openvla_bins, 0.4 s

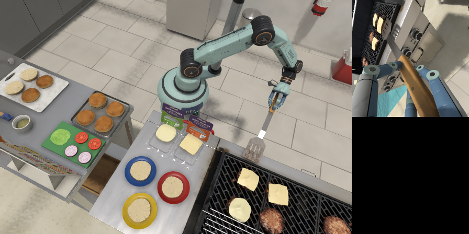R 552 -52 1289, -37 92 17, 25 -8 97, 13, tips 0 -28 145, 4 7 146, -5 6 146. Base. Camera 1121, 5 -54 -84

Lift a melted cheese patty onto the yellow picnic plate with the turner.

128 128 128 128 128 128 80 128 128 128 128 128 128 128 128 128 128 128 128
